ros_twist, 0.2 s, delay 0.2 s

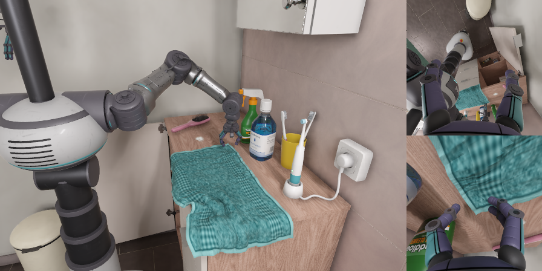R 208 -500 856, 20 -1 -98, 8 100 0, 38, tips 0 -25 96, 8 24 97, -8 24 97. L 262 170 1188, 0 0 -100, 94 -34 0, 83, tips 0 50 96, 8 -49 97, -8 -49 97. Camera -618 -322 1290, 90 -8 -43, -10 -100 -1

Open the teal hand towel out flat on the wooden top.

right_twist: {linear: {x: -0.001, y: -0.009, z: -0.047}, angular: {x: 0.04, y: 0.03, z: 0.00}}
right_gripper: {position: 0.038}
right_thumb: {thumb_x: 0.000, thumb_y: 0.000, thumb_z: 0.000}
right_index: {index_x: 0.000, index_y: 0.000, index_z: 0.000}
right_middle: {middle_x: 0.000, middle_y: 0.000, middle_z: 0.000}
left_twist: {linear: {x: 0.000, y: 0.000, z: 0.000}, angular: {x: 0.00, y: 0.00, z: 0.00}}
left_gripper: {position: 0.083}
left_thumb: {thumb_x: 0.000, thumb_y: 0.000, thumb_z: 0.000}
left_index: {index_x: 0.000, index_y: 0.000, index_z: 0.000}
left_middle: {middle_x: 0.000, middle_y: 0.000, middle_z: 0.000}
